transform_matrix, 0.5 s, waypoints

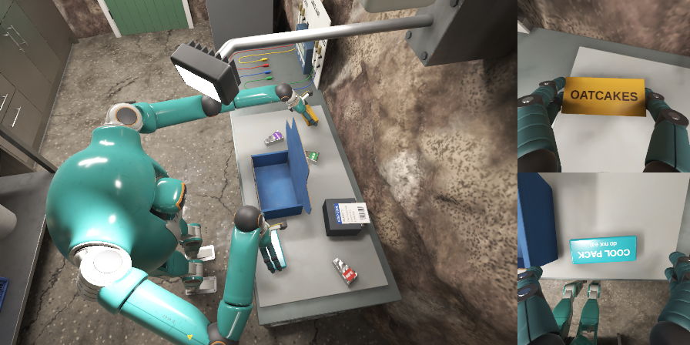R 438 -165 111, 24 0 -97, 7 -100 2, 126, tips 0 -93 133, 12 92 134, -12 92 134. L 730 427 36, 58 15 -80, 19 -98 -4, 105, tips 0 62 147, 12 -60 147, -12 -60 148. Base. Camera 392 -425 1005, 5 51 -86, 99 -15 -3
right matrix: 0.969 0.073 0.237 0.438 0.076 -0.997 -0.002 -0.165 0.236 0.020 -0.972 0.111; gripper: 0.126; thumb: 0.000 -0.093 0.133; index: 0.012 0.092 0.134; middle: -0.012 0.092 0.134
left matrix: 0.789 0.189 0.585 0.730 0.126 -0.981 0.147 0.427 0.601 -0.042 -0.798 0.036; gripper: 0.105; thumb: 0.000 0.062 0.147; index: 0.012 -0.060 0.147; middle: -0.012 -0.060 0.148
base: 0.000 0.000 0.000

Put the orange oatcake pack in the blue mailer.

right matrix: 0.969 0.073 0.238 0.438 0.076 -0.997 -0.002 -0.164 0.237 0.020 -0.971 0.112; thumb: 0.000 -0.093 0.134; index: 0.012 0.091 0.134; middle: -0.012 0.091 0.134
left matrix: 0.787 0.190 0.587 0.673 0.126 -0.981 0.148 0.423 0.603 -0.043 -0.796 0.088; gripper: 0.090; thumb: 0.000 0.055 0.148; index: 0.012 -0.054 0.148; middle: -0.012 -0.054 0.148
base: -0.001 0.000 0.000
